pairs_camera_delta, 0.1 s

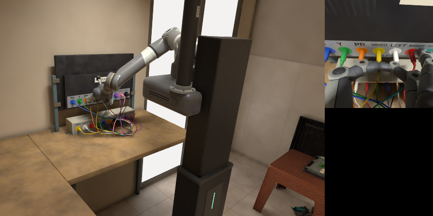R -411 -43 1524, -57 34 75, 75 -16 64, 0, tips 0 -11 156, 30 97 175, 0 7 158, -30 101 174. Base. Camera 675, 8 -94 -33

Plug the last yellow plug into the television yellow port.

position x=+1 y=+1 z=+1 rotation rx=+0.1 ry=+0.2 rz=+0.1 grip=+25 thumb thumb_x=+0 thumb_y=-22 thumb_z=+3 index index_x=+0 index_y=+23 index_z=-15 middle middle_x=+0 middle_y=+24 middle_z=+1 ring ring_x=+0 ring_y=+22 ring_z=-15 | base forward=+0 left=+0 turn_left=+0.0
